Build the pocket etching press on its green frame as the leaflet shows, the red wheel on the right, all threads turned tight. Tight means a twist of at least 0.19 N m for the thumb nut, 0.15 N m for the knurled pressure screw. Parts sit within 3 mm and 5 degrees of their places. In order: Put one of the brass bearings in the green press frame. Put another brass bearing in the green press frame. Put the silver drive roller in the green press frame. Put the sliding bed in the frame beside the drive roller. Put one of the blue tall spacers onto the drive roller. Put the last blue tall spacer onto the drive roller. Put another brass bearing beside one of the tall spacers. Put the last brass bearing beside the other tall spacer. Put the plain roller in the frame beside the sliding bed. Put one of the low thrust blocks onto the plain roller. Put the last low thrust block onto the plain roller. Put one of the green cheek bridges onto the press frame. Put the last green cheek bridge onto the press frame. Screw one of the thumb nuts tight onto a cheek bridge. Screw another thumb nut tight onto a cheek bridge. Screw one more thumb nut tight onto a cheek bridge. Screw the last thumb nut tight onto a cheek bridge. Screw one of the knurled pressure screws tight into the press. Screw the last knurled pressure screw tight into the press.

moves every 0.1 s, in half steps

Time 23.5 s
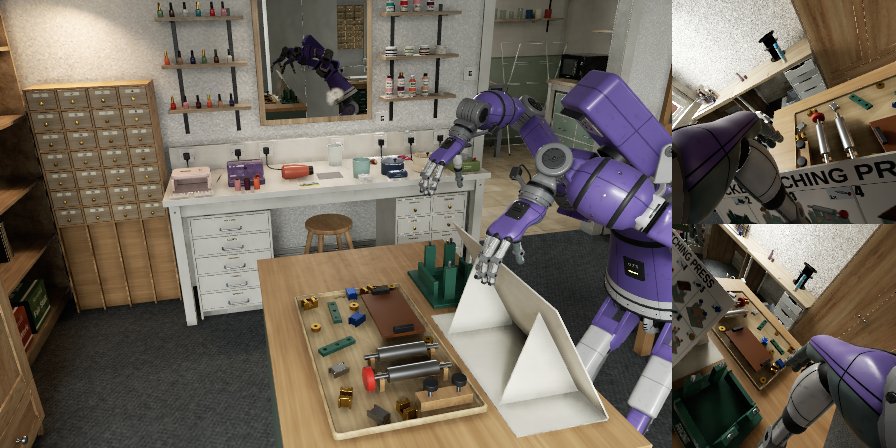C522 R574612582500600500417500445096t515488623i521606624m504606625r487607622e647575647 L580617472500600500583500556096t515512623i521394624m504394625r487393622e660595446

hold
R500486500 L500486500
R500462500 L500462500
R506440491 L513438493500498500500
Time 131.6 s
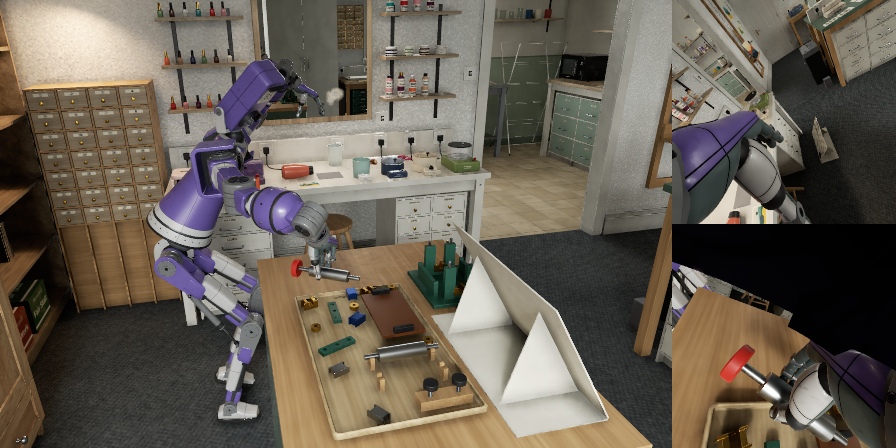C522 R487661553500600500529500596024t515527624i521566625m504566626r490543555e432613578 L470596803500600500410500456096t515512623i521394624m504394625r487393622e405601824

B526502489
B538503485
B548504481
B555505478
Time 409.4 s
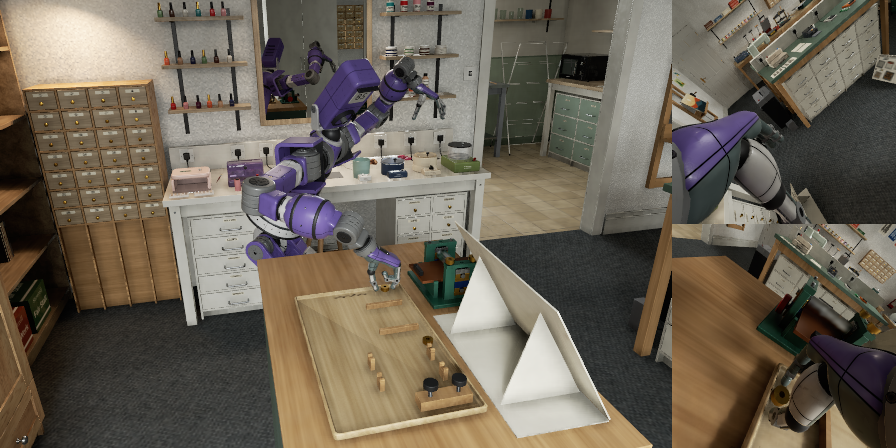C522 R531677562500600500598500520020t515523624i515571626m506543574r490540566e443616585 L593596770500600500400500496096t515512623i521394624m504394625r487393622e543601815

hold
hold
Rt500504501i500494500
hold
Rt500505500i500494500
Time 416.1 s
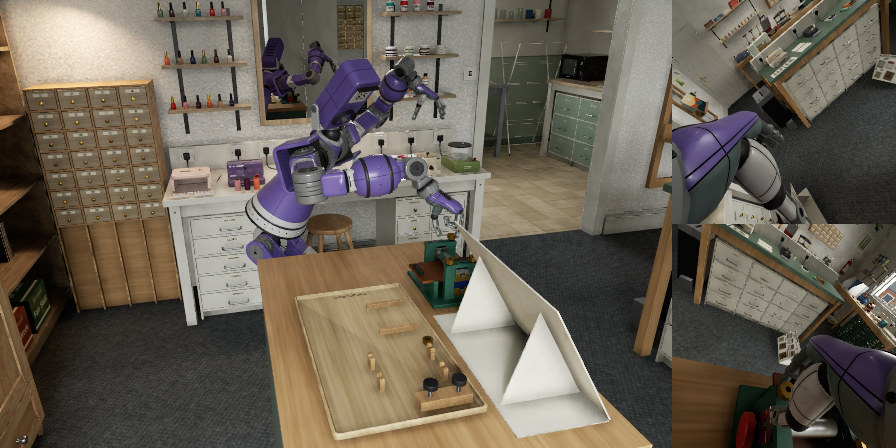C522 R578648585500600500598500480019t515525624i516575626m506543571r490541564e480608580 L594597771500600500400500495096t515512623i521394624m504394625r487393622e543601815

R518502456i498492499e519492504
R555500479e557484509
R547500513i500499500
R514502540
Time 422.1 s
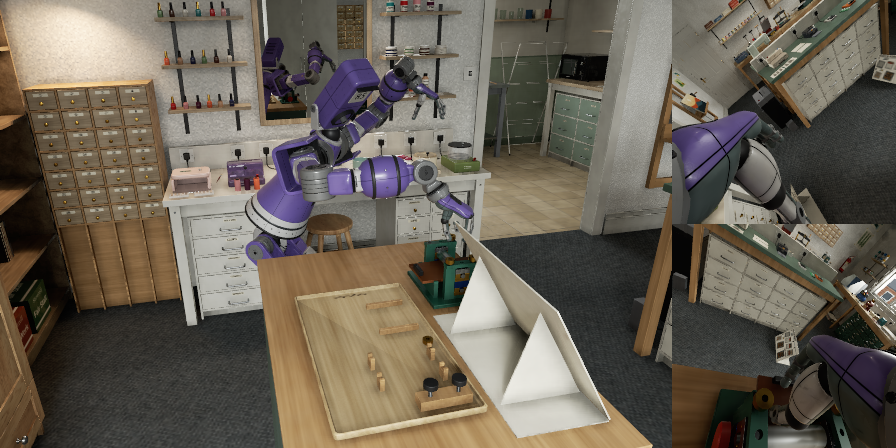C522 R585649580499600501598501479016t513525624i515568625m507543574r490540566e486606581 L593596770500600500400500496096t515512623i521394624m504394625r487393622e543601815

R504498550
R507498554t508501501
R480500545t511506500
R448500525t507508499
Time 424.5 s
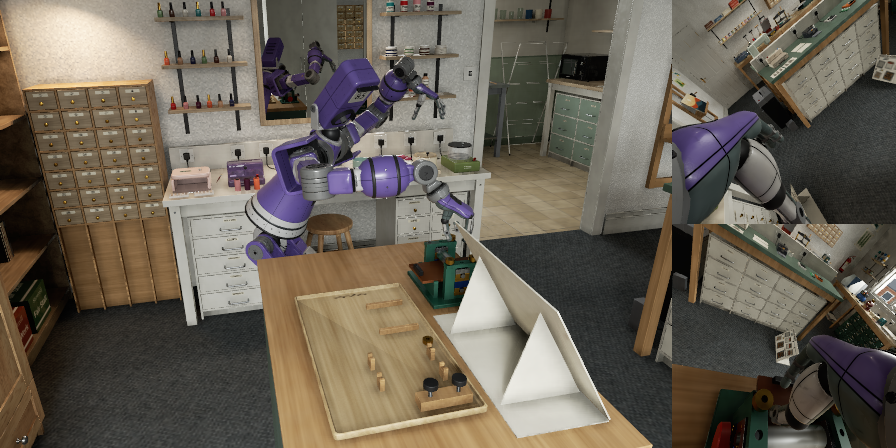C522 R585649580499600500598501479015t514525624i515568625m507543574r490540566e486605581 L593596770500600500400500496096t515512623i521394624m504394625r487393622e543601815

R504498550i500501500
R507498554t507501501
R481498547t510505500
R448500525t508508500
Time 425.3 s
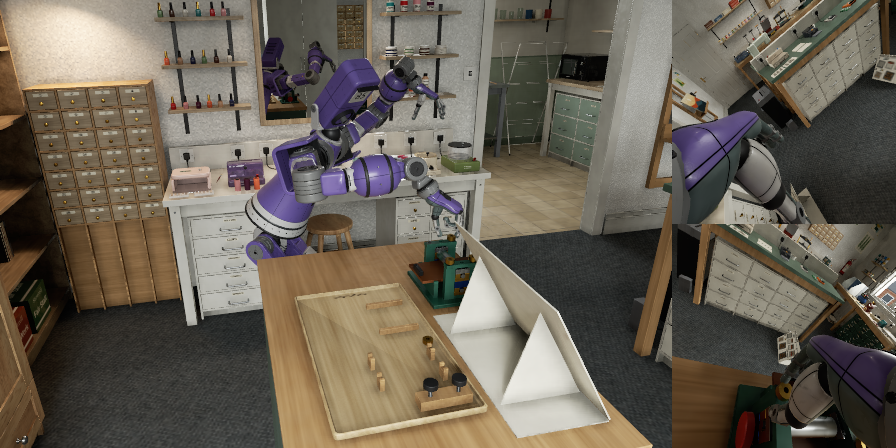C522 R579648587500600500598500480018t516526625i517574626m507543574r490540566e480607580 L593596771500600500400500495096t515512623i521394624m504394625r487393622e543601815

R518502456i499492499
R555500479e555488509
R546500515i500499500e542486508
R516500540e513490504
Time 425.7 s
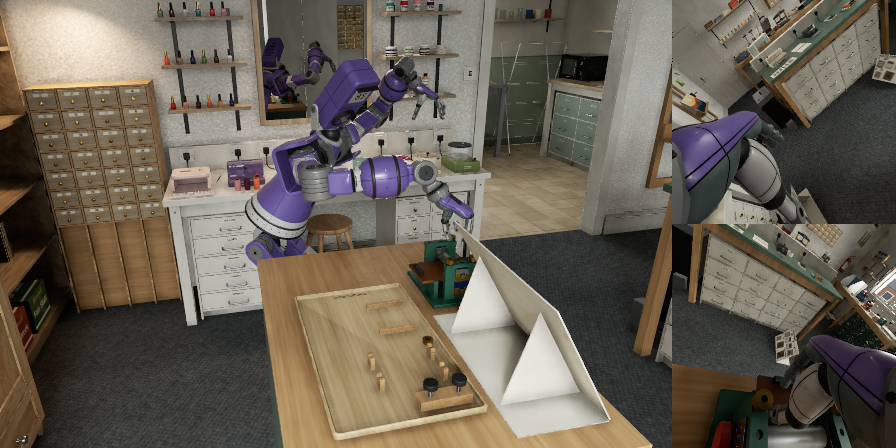C522 R584648579500600501598501479015t515526624i515568625m507543574r490540566e486606581 L593596770500600500400500496096t515512623i521394624m504394625r487393622e543601815

R504500550
R510498551t508501500
R498500531t511505500
R478500500t509509499
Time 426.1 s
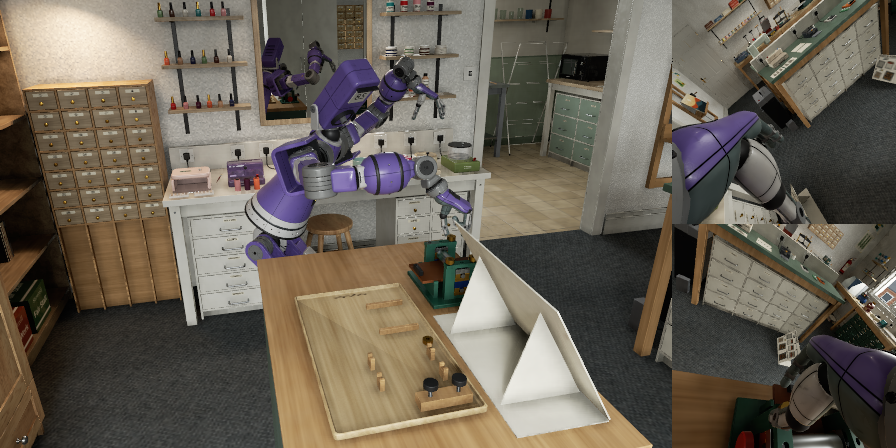C522 R585648588500600500598500480018t515523624i515568626m507543574r490540566e487605581 L593596770500600500400500496096t515512623i521394624m504394625r487393622e543601815

R473500479t501503500
R485500476t498500500
hold
R502500498
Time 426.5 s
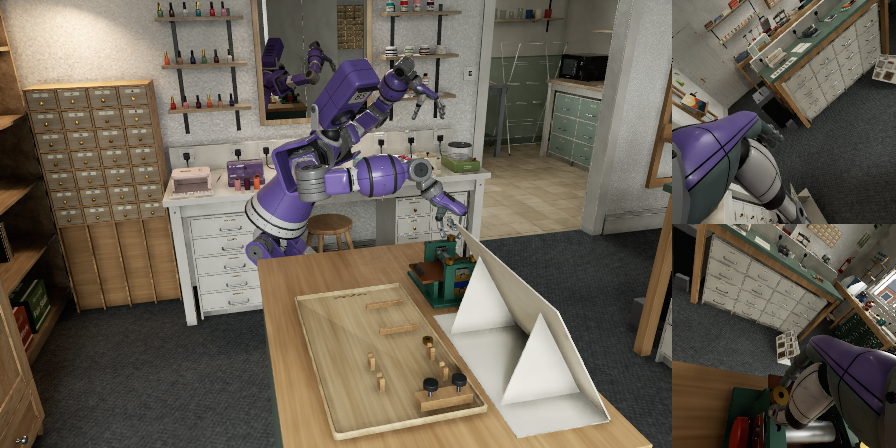C522 R581648585500600500598500479015t516526624i515568626m507543574r490540566e483606581 L593596770500600500400500496096t515512623i521394624m504394625r487393622e543601815

hold
hold
R498502498t500502500i500497500
R498506498t500505500i500495500
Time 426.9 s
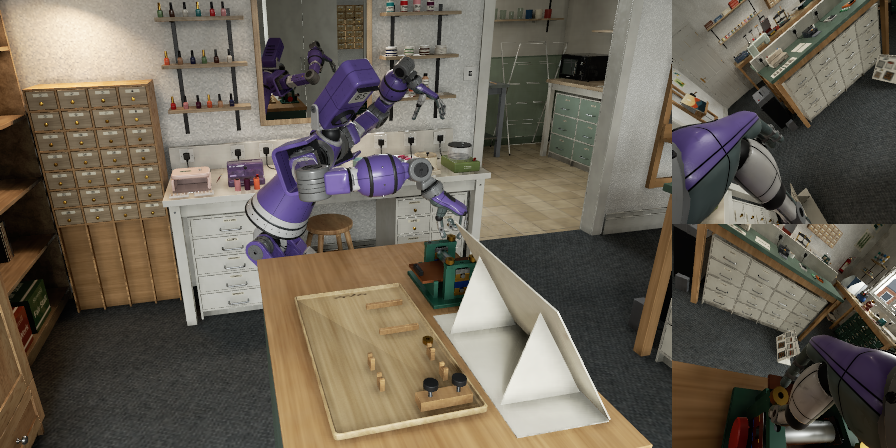C522 R581649584500600500598500479015t515526624i515568626m507543574r490540566e483606581 L593596770500600500400500496096t515512623i521394624m504394625r487393622e543601815

Ri500495500
Rt500504500i500499500
R500500500t500504500
Rt500507498i501489497
Rt502523492i504473490m500500498r500500498
Rt504536482i507461480m500500497r500500497
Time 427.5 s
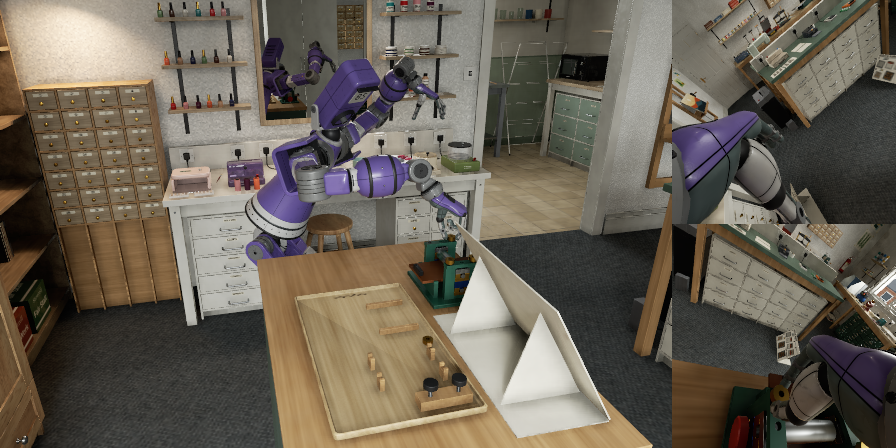C522 R581649584500600500598500479008t515531624i515564625m507543573r490540565e483606581 L593596770500600500400500496096t515512623i521394624m504394625r487393622e543601815

Rt505540478i509459476m500500497
Rt505541478i509459476m500500497r500500497
Rt505540479m500500497r500500497
Ri509458476m500500497
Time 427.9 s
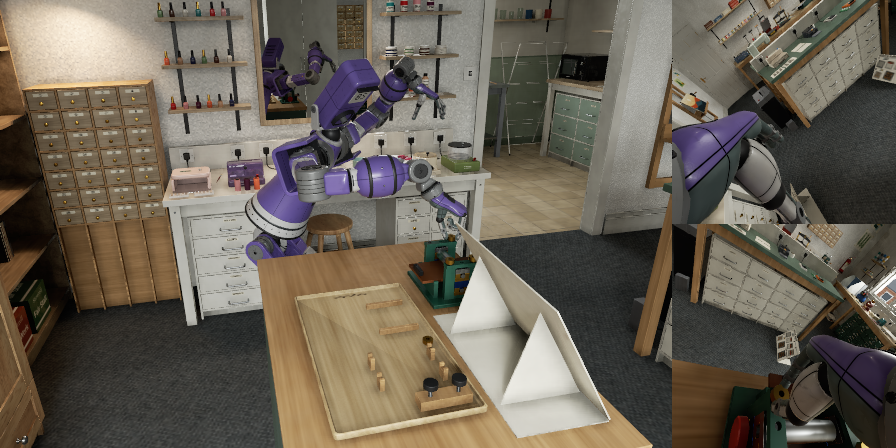C522 R581649584500600500598500479006t515532624i515563625m507544569r490540561e483606581 L593596770500600500400500496096t515512623i521394624m504394625r487393622e543601815

Rm500500497r500500497
R500500500500502500500
R500500500500516498500m500500497r500501497
R500500500500530500500
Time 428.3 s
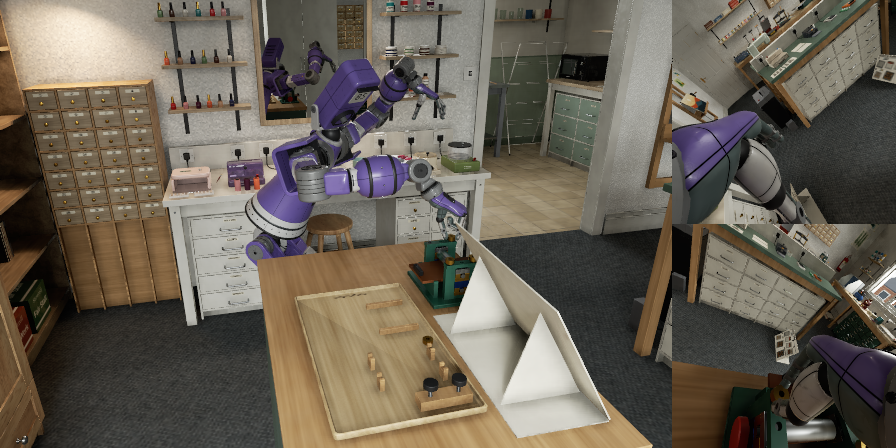C522 R581649584501600500597500475006t515532624i515563625m507544566r490541558e483606581 L593596770500600500400500496096t515512623i521394624m504394625r487393622e543601815

R500500500500536500500
R500500500500536500500m500501498r499501499
R500500498500536500500
R500500498498538500500e517486505
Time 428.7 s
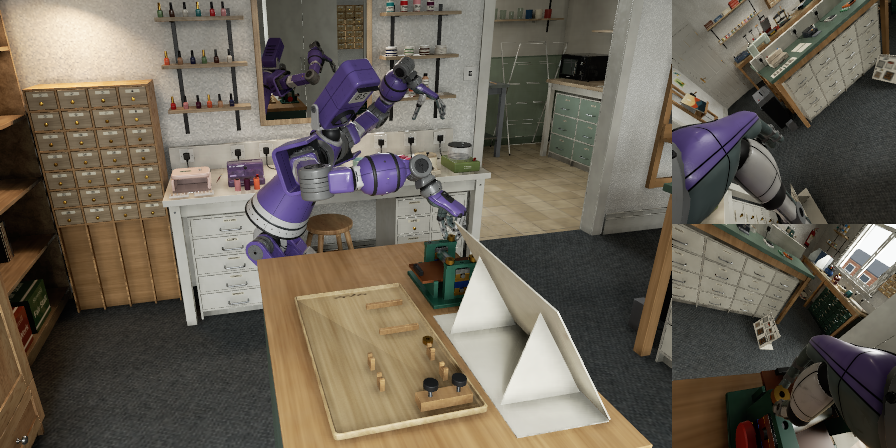C522 R581649585501600500588499453007t513532624i516563625m507544564r490542556e485606581 L593596770500600500400500496096t515512623i521394624m504394625r487393622e543601815

R500500498498538502500t509540478r500501499
R500500498500538502500
R500500498500538500500
R500500498500536500500t511540478
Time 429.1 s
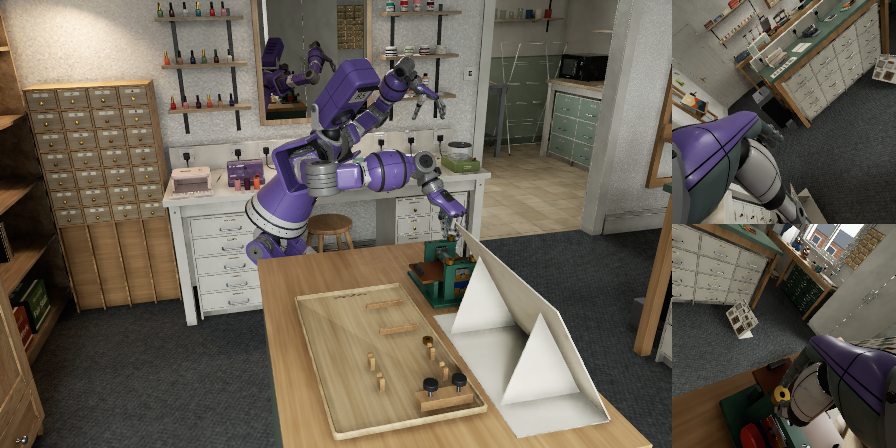C522 R581649585501600500569499428007t510533623i516563625m507545563r489543555e490603582 L593596770500600500400500496096t515512623i521394624m504394625r487393622e543601815

R499500496500526502500
R497500496500518502500t514540478
R497500496500514500500
R497500496500512500500
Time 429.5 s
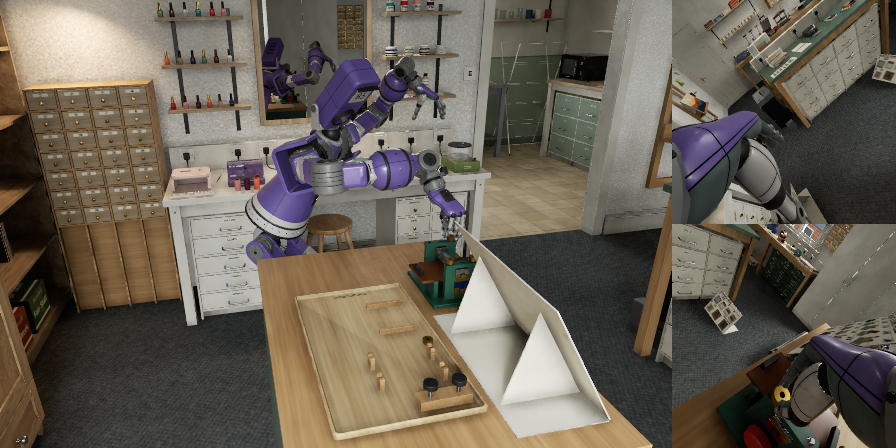C522 R581649585501600500557500418007t510532624i516563625m507545563r489543555e493603583 L593596770500600500400500496096t515512623i521394624m504394625r487393622e543601815

R500500500500496500500
hold
Rt514541478i508459477
hold
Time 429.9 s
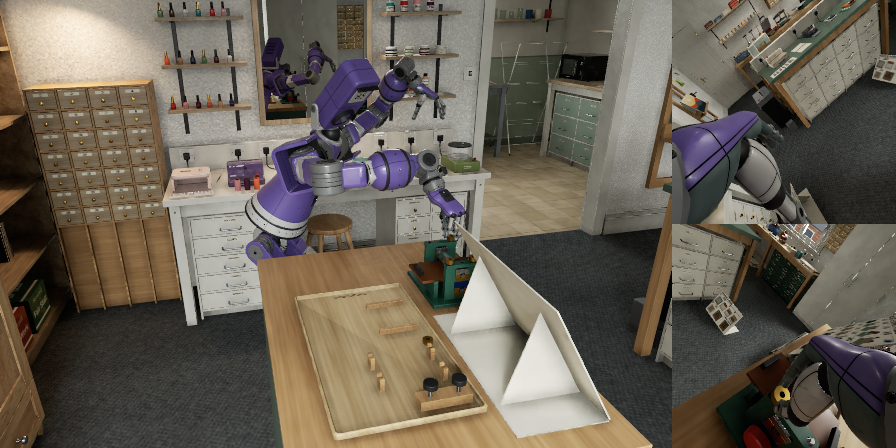C522 R581649585501600500559499419007t511532624i516563625m507545563r489543555e493603583 L593596770500600500400500496096t515512623i521394624m504394625r487393622e543601815

hold
R500500498500514502500
R499500496500528502500t515541477
R500500498500536502500
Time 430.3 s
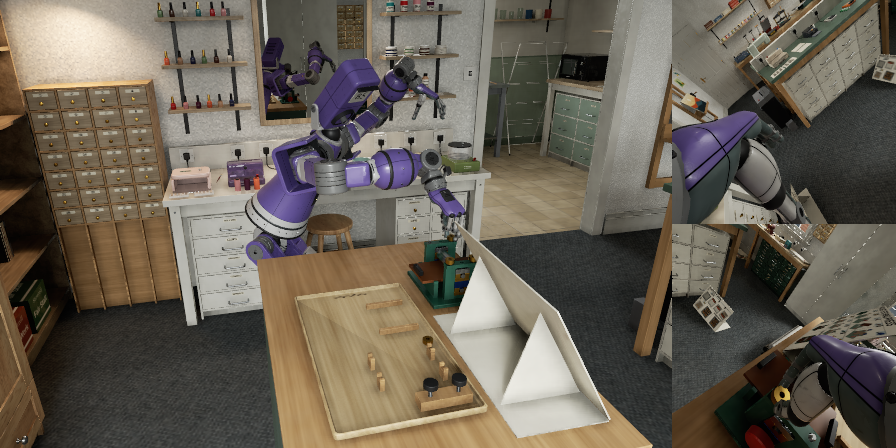C522 R581649585500600500549500413007t511532624i516563625m507545563r489543555e495603584 L593596770500600500400500496096t515512623i521394624m504394625r487393622e543601815

R500500498500534502500
R500500498500522502500
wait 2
Rt514532486i505468485
R500498498t505512497i501488497
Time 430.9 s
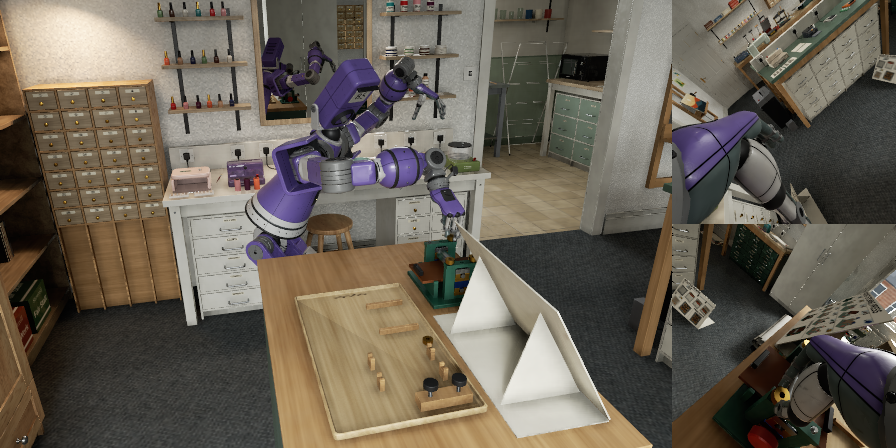C522 R581649585500600500537500407007t511531624i517563625m507545563r489543555e499602585 L593596770500600500400500496096t515512623i521394624m504394625r487393622e543601815

R500496498t500499500i500501500
Ri500502500
Rt501499500i500502500
Ri500502500
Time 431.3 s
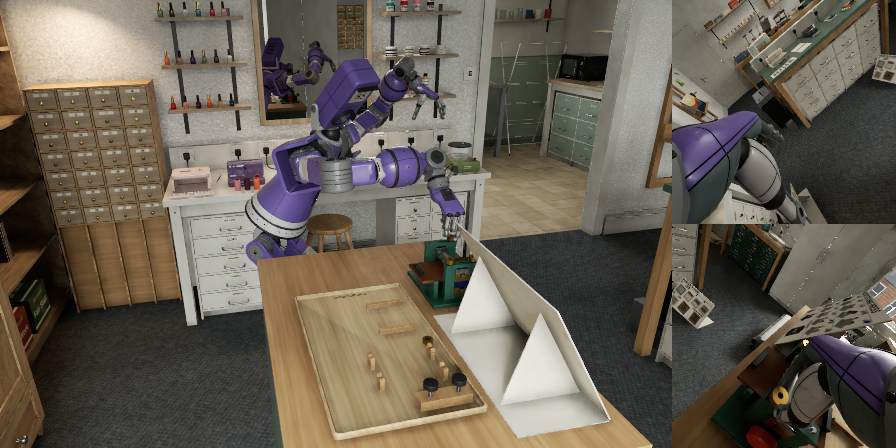C522 R581649584500600500537501407012t510529624i517565626m507545563r489543555e499602585 L593596770500600500400500496096t515512623i521394624m504394625r487393622e543601815

Rt501495500i499505500m500500502r500499502
Rt503494500i499506500m500499506r500499505
Rt504495500i499503500r500499506
R500496500t503501500i499498500m499500506r500499505
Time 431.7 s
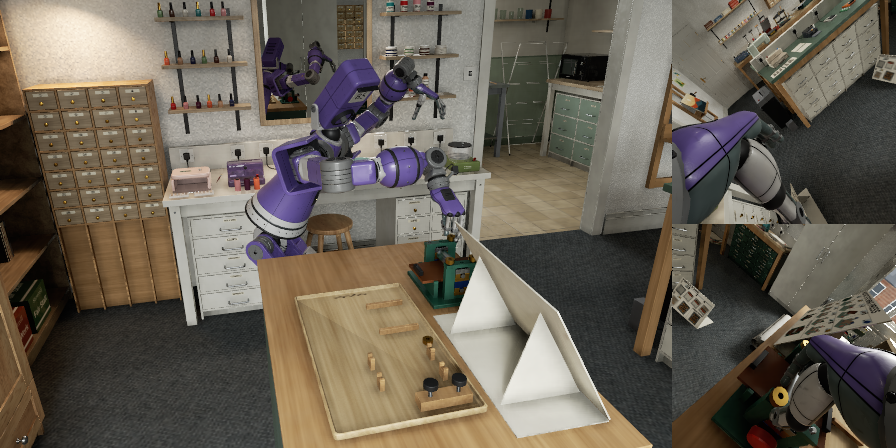C522 R581649584500600500537501407019t514523624i516571626m507544569r490542561e499602585 L593596770500600500400500496096t515512623i521394624m504394625r487393622e543601815

R500482500m499500505r500499505
R500468500m500500502r500499504
R500466502m500500502e501482504
R500470502m500500502e501482504
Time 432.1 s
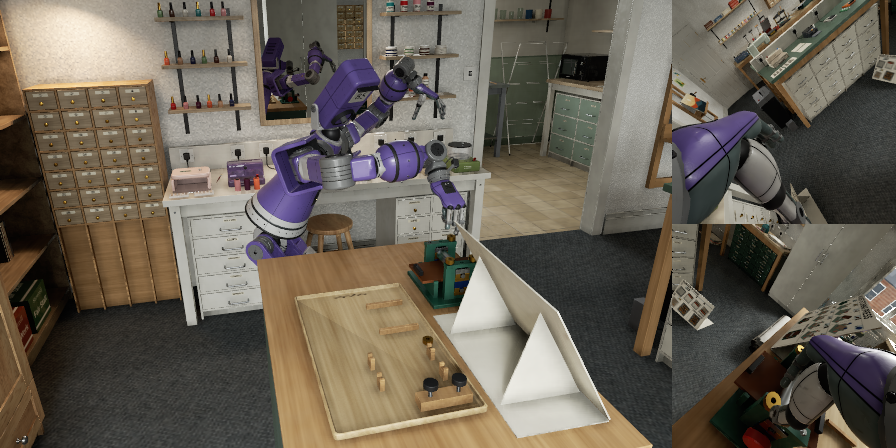C522 R581642584500600500537500407015t515526624i515568626m506544572r490541565e499600586 L593596770500600500400500496096t515512623i521394624m504394625r487393622e543601815

R500482500
hold
Rm500500501
Rr500500501
hold
B495499504
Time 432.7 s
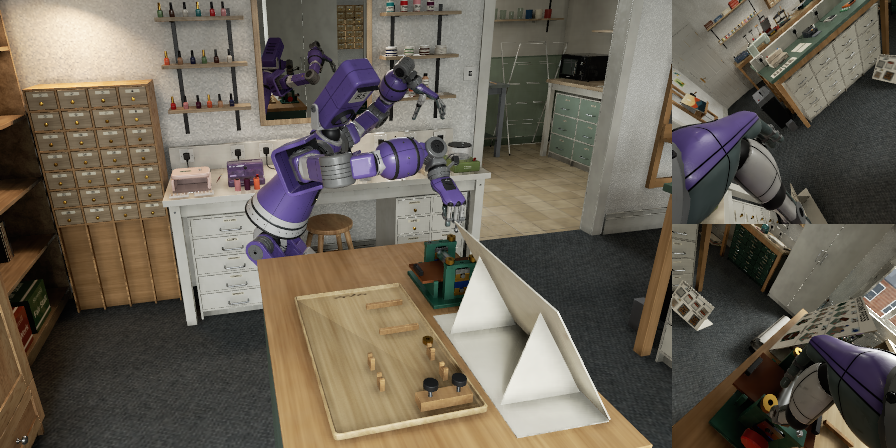C522 R581641584500600500537501407015t515526624i515568626m506543574r490541566e499599586 L593596770500600500400500496096t515512623i521394624m504394625r487393622e543601815

B485497512
B474494521
B464492528
B456490534
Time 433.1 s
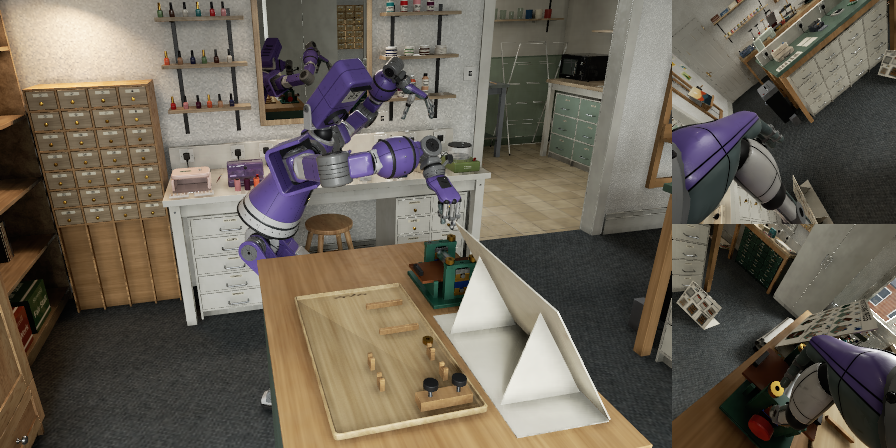C522 R578641592499600500542501409015t515526624i515568626m506543574r490541566e496599589 L579596778500600500401500490096t515512623i521394624m504394625r487393622e526601820

B449488540
B442486546
B439485549
B436484551
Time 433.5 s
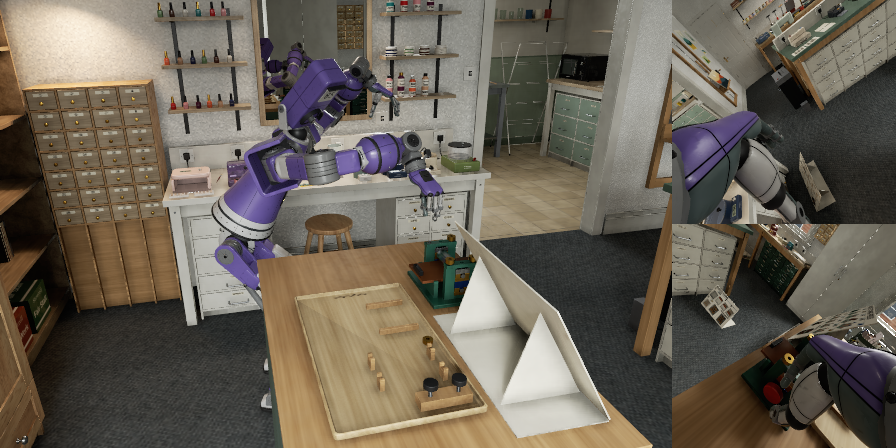C522 R568641609499600500553501416015t515526624i515568626m506543574r490541566e487599595 L544596793500600500403500477096t515512623i521394624m504394625r487393622e486601828

B435483553
B435483552
B439485548
B444486544
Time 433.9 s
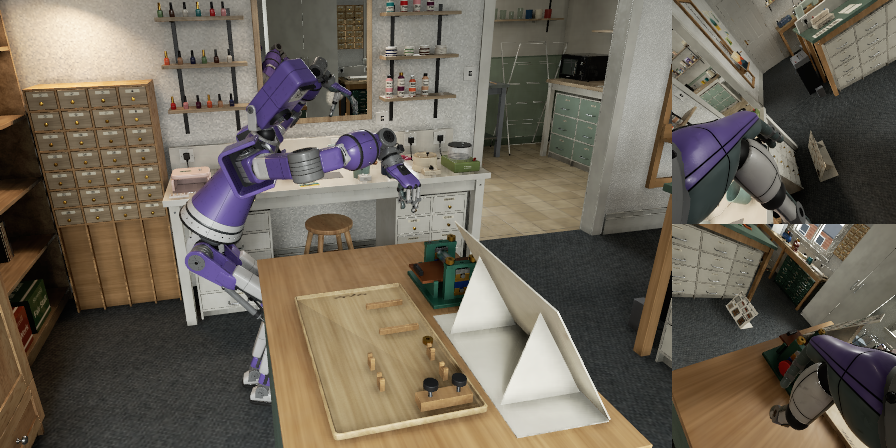C522 R553641626500600500566500425015t515526624i515568626m506543574r490541566e476599600 L501596804500600500407500462096t515512623i521394624m504394625r487393622e439601830

B450488540
B458490534
B466492528
B475494520
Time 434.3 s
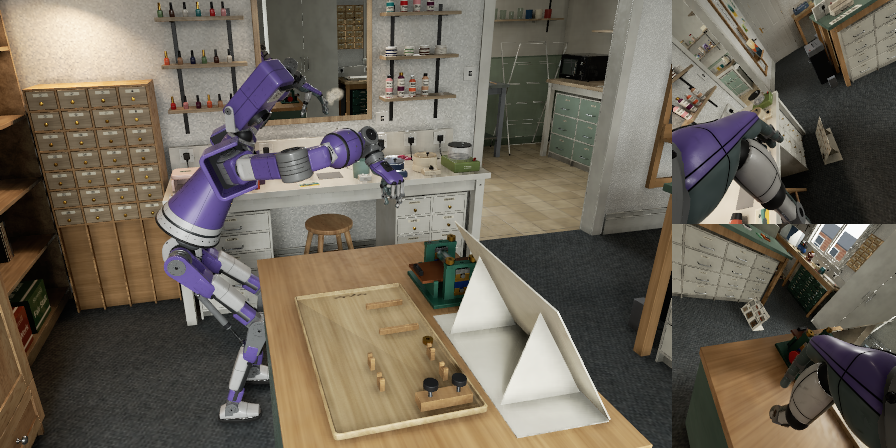C522 R542641636500600500574500432015t515526624i515568626m506543574r490541566e468599602 L471596808500600500412500452096t515512623i521394624m504394625r487393622e407601827

B486497512
B494498505
B494496505
B488491512
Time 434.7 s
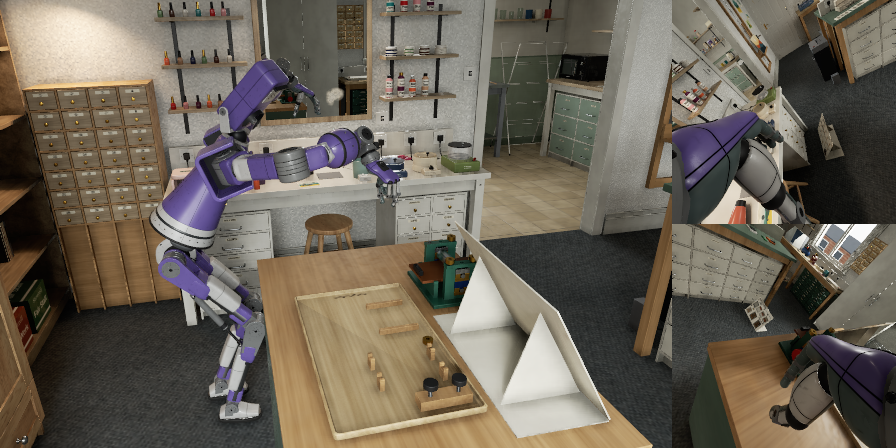C522 R540641638499600500575501434015t515526624i515568626m506543574r490541566e466599602 L465597809500600500413500450096t515512623i521394624m504394625r487393622e399601825

B479484521
B471478528
B464473533
B460470537
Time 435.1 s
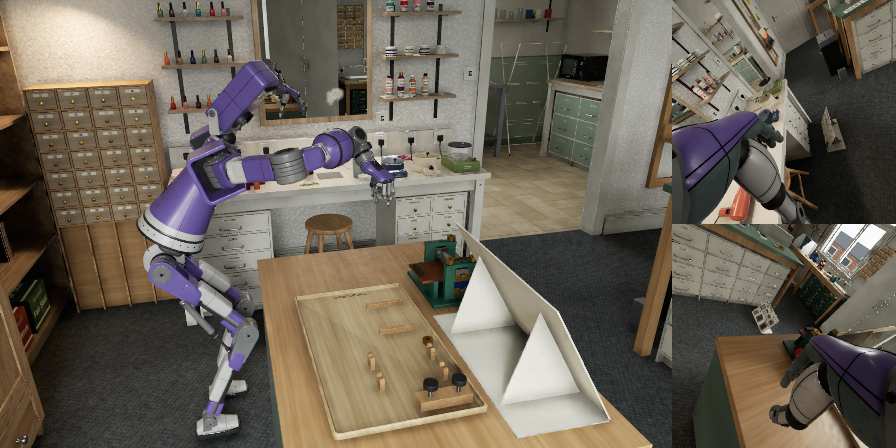C522 R534641640499600500580501440015t515526624i515568626m506543574r490541566e464599598 L446596804500600500417500444096t515512623i521394624m504394625r487393622e380601816

B456465543
B453463546
B452462547
B452462547
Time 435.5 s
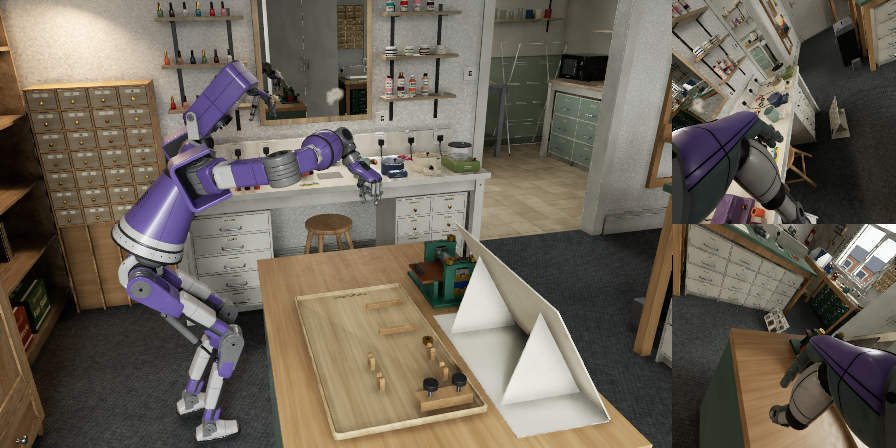C522 R524641641499600500587501452015t515526624i515568626m506543574r490541566e460599591 L415596792500600500426500433096t515512623i521394624m504394625r487393622e347601795

B453463546
B455464544
B460468539
B464472535
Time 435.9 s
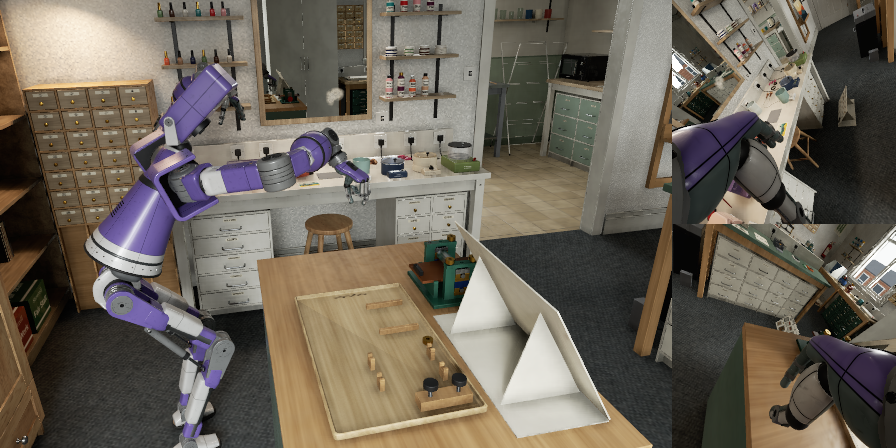C522 R515641642499600500593500462015t515526624i515568626m506543574r490541566e457599583 L389596778500600500434500425096t515512623i521394624m504394625r487393622e319601770

B470477529
B477482523
B484488516
B491494508
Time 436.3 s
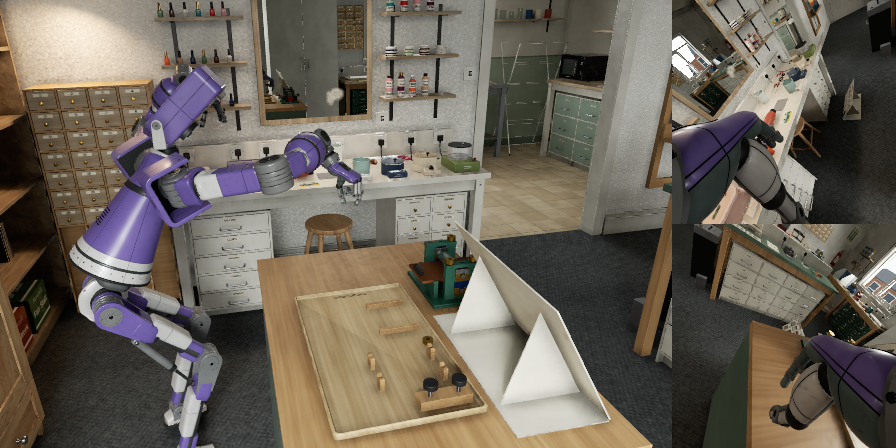C522 R509641641499600500596500471015t515526624i515568626m506543574r490541566e456599579 L371596766500600500441500419096t515512623i521394624m504394625r487393622e304601755

hold
hold
hold
hold
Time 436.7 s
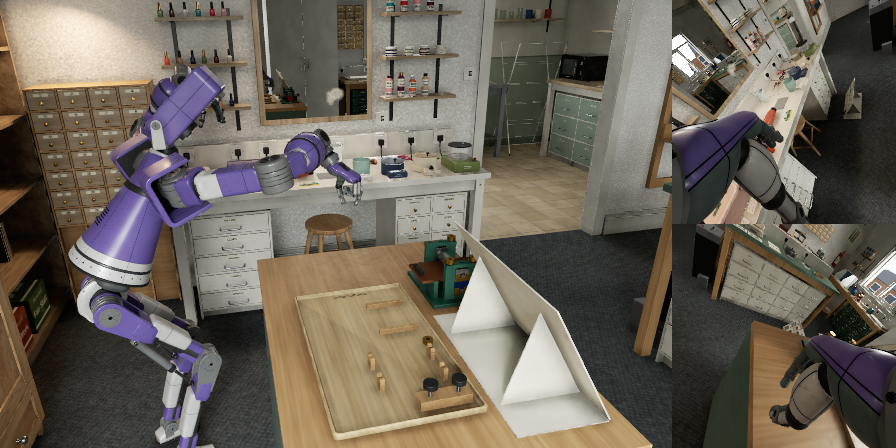C522 R509641642499600500596501471015t515526624i515568626m506543574r490541566e456599578 L370596766500600500441500419096t515512623i521394624m504394625r487393622e304601755

hold
hold
hold
hold
B499498502
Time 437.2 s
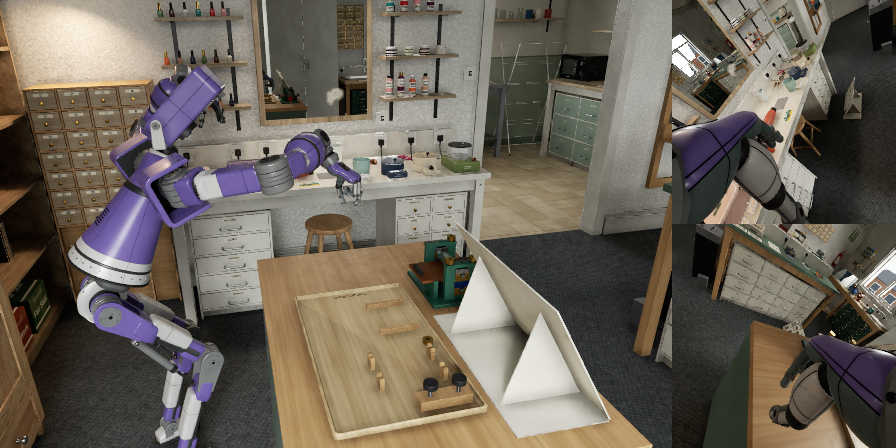C522 R508641641499600500596501471015t515526624i515568626m506543574r490541566e456599578 L370596766500600500441500419096t515512623i521394624m504394625r487393622e304601755

B498495504
B495490508
B493486511
B492482514
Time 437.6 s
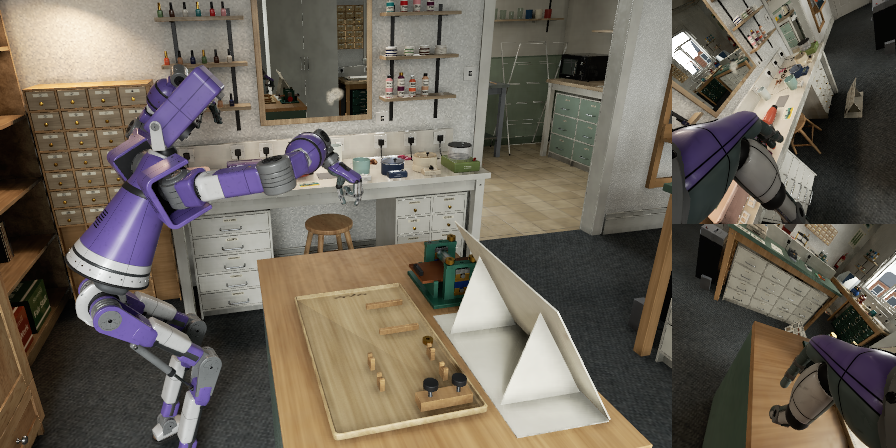C522 R509641641499600500596500474015t515526624i515568626m506543574r490541566e458599577 L367596762500600500444500417096t515512623i521394624m504394625r487393622e302601750

B490479517
B489476519
B488473522
B486470524
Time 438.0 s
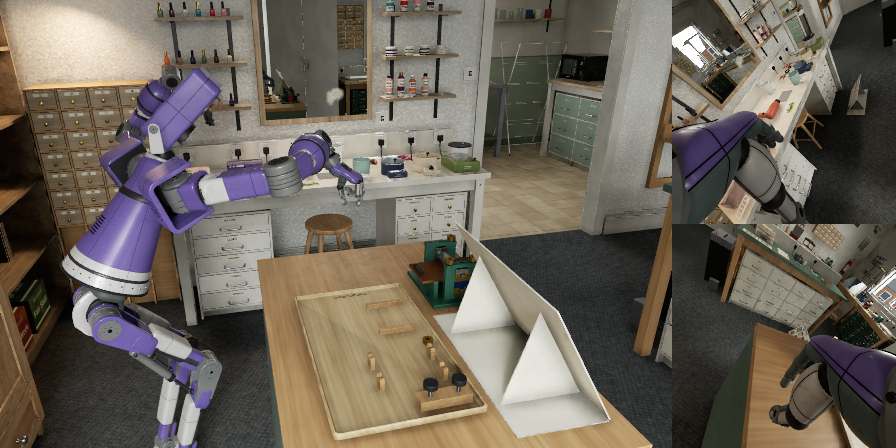C522 R510641639499600500598500479015t515526624i515568626m506543574r490541566e463599572 L361596752500600500449500414096t515512623i521394624m504394625r487393622e297601736

B485467527
B484465528
B484464529
B483462530
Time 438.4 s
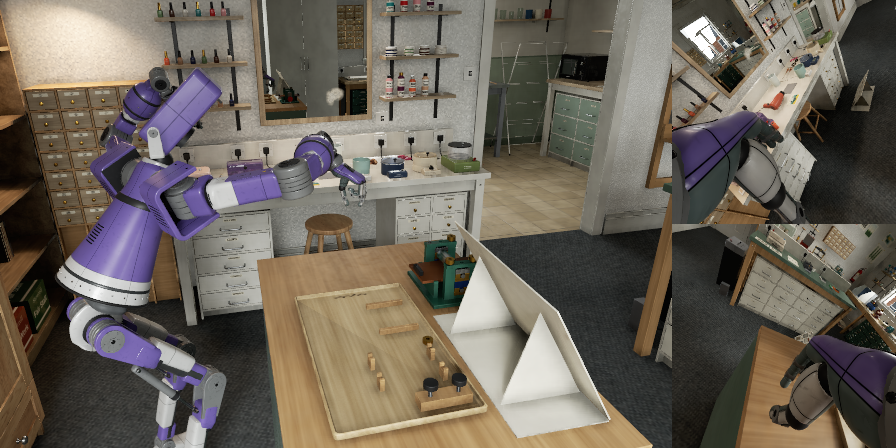C522 R512641637499600500599500488015t515526624i515568626m506543574r490541566e471599567 L354596736500600500456500410096t515512623i521394624m504394625r487393622e291601716

B483462530
B483462531
B482461531
B483461531
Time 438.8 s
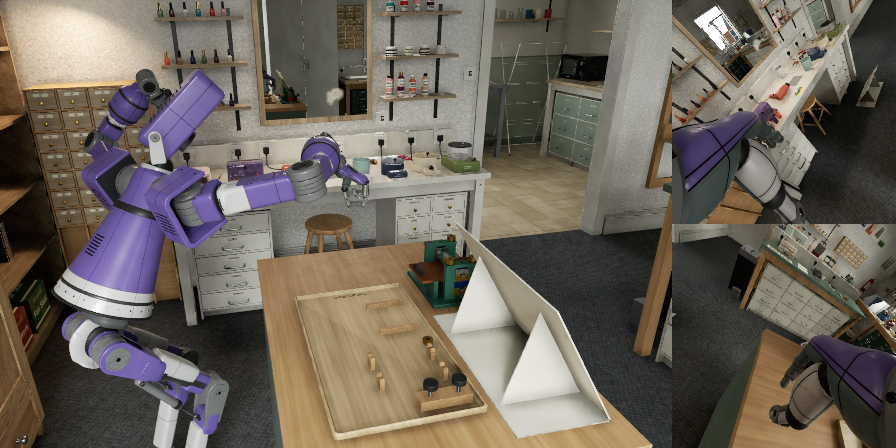C522 R514641635499600500600501497015t515526624i515568626m506543574r490541566e479599561 L348596719500600500465500406096t515512623i521394624m504394625r487393622e287601693

B483463530
B484464529
B485466527
B485468526
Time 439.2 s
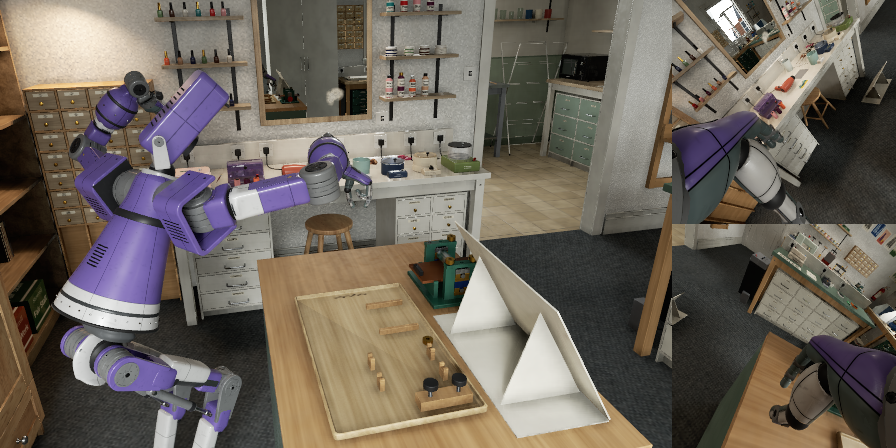C522 R516641633499600500600501506015t515526624i515568626m506543574r490541566e488599557 L343596702500600500473500404096t515512623i521394624m504394625r487393622e285601671

B486470524
B488473521
B489476519
B491480516
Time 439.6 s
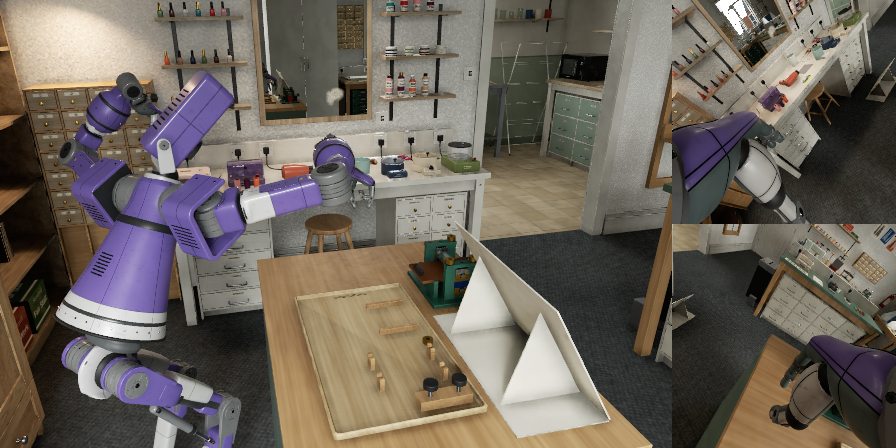C522 R518641632499600500599501512015t515526624i515568626m506543574r490541566e495599554 L341596690500600500479500402096t515512623i521394624m504394625r487393622e285601654

B492484514
B494487511
B495491507
B497495504
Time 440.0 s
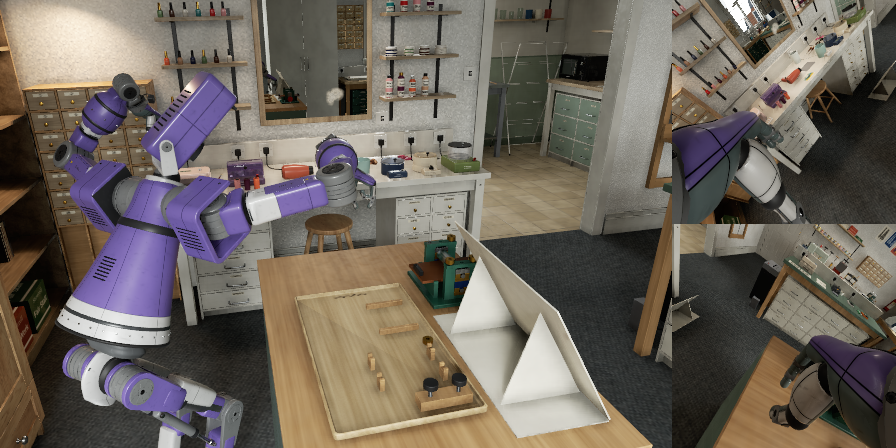C522 R519641631499600500599501515015t515526624i515568626m506543574r490541566e499599552 L340596684500600500482500402096t515512623i521394624m504394625r487393622e285601646

hold
hold
hold
hold
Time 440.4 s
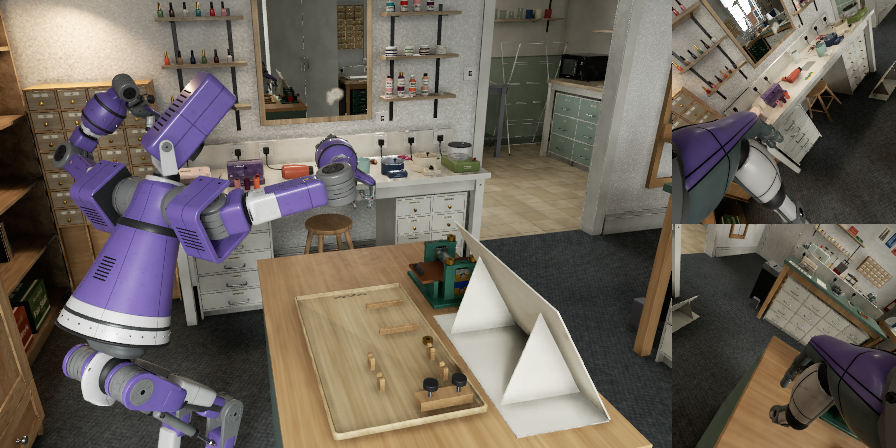C522 R519641632500600500599501515015t515526624i515568626m506543574r490541566e499599552 L340596684500600500482500402096t515512623i521394624m504394625r487393622e285601645

hold
R505504476500504500500t501497500i500503500
R512508451500510500500
R519510425500516500500t500497500
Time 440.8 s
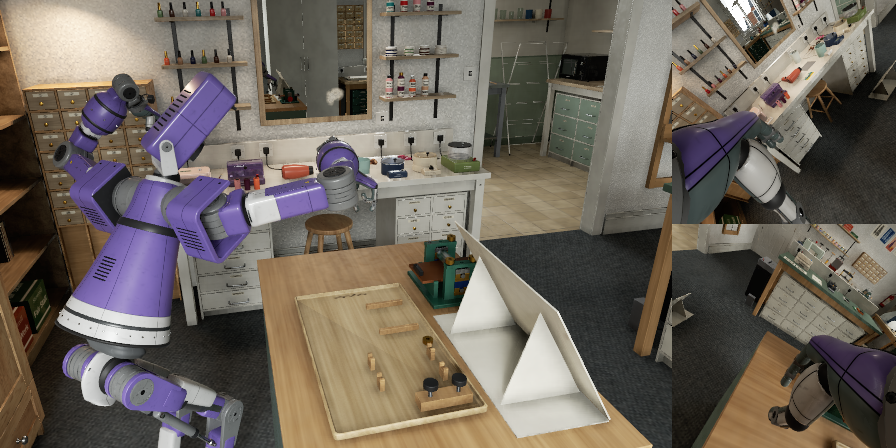C522 R520642625500600500599500510019t515523624i515571626m506543574r490541566e500600548 L340596684500600500482500402096t515512623i521394624m504394625r487393622e285601645

R524512405500520500500
R526516395500522500500
R525516393500524500500
R526516395498524500500
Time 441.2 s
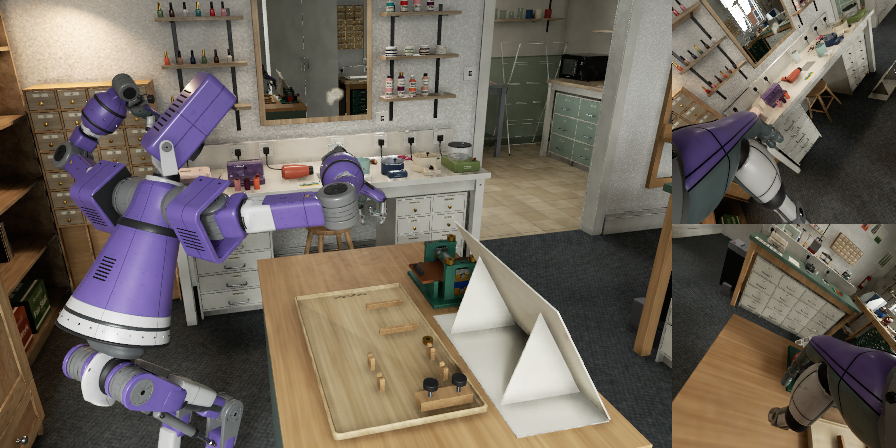C522 R526645602500600501600500494020t515522624i515571626m506543574r490541566e500605530 L340596684500600500482500402096t515512623i521394624m504394625r487393622e285601645

R525516393498524500500
R525516393498524500500
R526516395500522500500
R527518392500522500500
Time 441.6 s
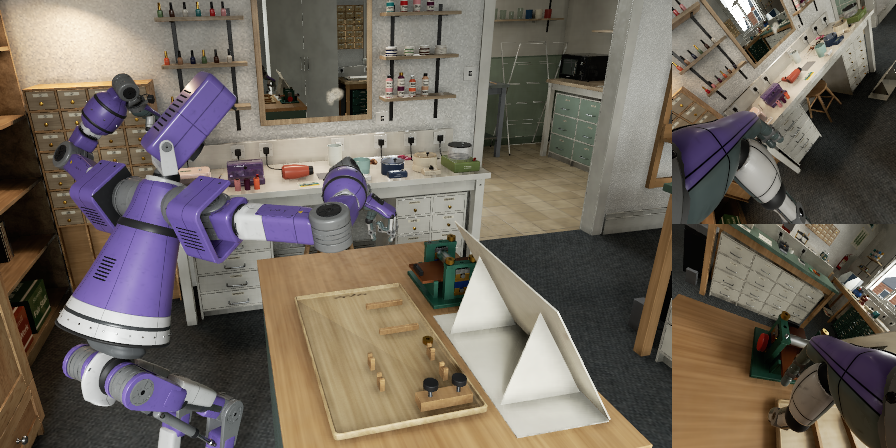C522 R531648582500600501598500478020t515522624i515571626m506543574r490541566e496611513 L340596684500600500482500402096t515512623i521394624m504394625r487393622e285601645

R528516394498522500500
R526516397498522500500
R526516395500524500500e461534440
R525518393500524500500e458536441
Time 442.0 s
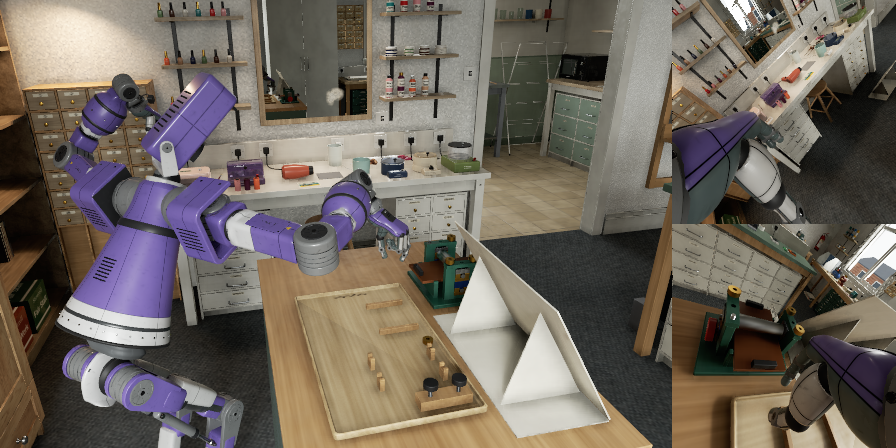C522 R537653556500600501592501460020t515522624i515571626m506543574r490541566e488618498 L340597684500600500482500402096t515512623i521394624m504394625r487393622e285601645

R526518395498522500500e459532449
R525520393498524500500
R525520393498524500500
R526516397500522498500
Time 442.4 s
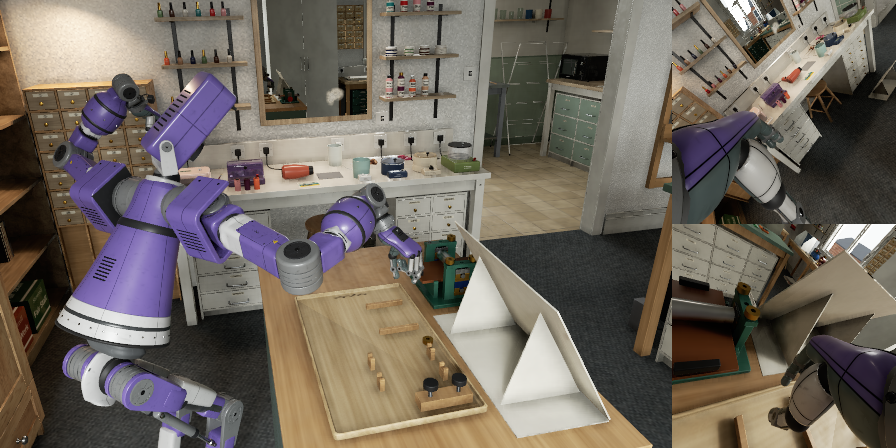C522 R543656533499600500583501445020t515522624i515571626m506543574r490541566e479623488 L340596684500600500482500402096t515512623i521394624m504394625r487393622e285601645

R526518395500522498500
R525520393500524500500e466516472
R525518393500524500500e471518479
R525520399500522498500
